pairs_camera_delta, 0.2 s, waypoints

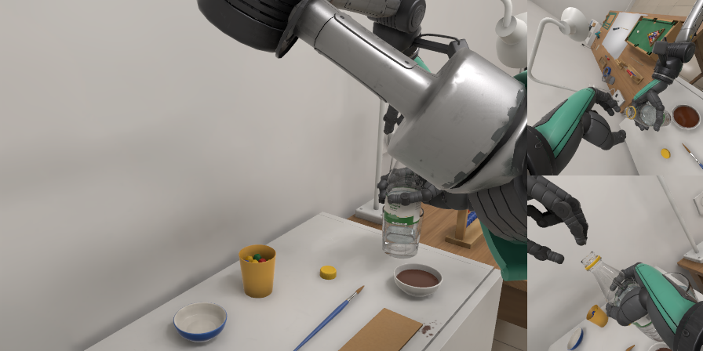R 220 30 949, -95 27 -15, -26 -43 86, 20, tips 14 26 122, 21 63 123, 3 58 124, -12 67 121, -28 87 110. L 229 -89 906, -19 83 52, -69 26 -67, 36, tips 14 -20 124, 23 -71 125, 5 -72 126, -10 -42 58, -22 -41 53. Camera 548, -2 -93 -36

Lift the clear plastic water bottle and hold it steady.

R: position x=-1 y=+0 z=-1 rotation rx=-0.2 ry=-0.1 rz=+0.2 grip=-14 thumb thumb_x=+3 thumb_y=+22 thumb_z=-6 index index_x=-1 index_y=-13 index_z=-4 middle middle_x=+1 middle_y=-11 middle_z=-5 ring ring_x=+0 ring_y=-3 ring_z=+0 little little_x=+0 little_y=+0 little_z=+0 | L: position x=-85 y=+4 z=-1 rotation rx=-3.3 ry=-10.9 rz=-11.3 grip=+18 thumb thumb_x=+0 thumb_y=+7 thumb_z=+0 index index_x=+0 index_y=-10 index_z=+0 middle middle_x=+1 middle_y=-10 middle_z=+0 ring ring_x=+0 ring_y=+3 ring_z=+6 little little_x=+0 little_y=+1 little_z=+5
